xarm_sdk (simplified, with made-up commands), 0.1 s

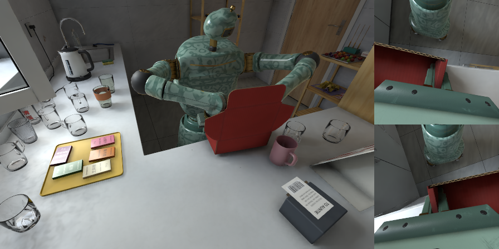R 472 -119 839, -38 0 -92, 1 100 0, 9. L 478 116 835, -37 0 -93, -1 100 0, 9. Base. Camera 1077 -351 1369, -77 18 -61, 23 97 -1
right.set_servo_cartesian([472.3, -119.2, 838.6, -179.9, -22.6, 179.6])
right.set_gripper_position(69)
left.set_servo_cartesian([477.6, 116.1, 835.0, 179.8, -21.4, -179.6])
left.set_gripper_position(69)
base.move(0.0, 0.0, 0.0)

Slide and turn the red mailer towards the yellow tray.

right.set_servo_cartesian([472.6, -119.2, 839.1, -179.8, -21.6, 179.7])
right.set_gripper_position(0)
left.set_servo_cartesian([477.3, 116.5, 834.7, 179.6, -22.3, -179.0])
left.set_gripper_position(0)
base.move(13.6, 19.8, -4.8)
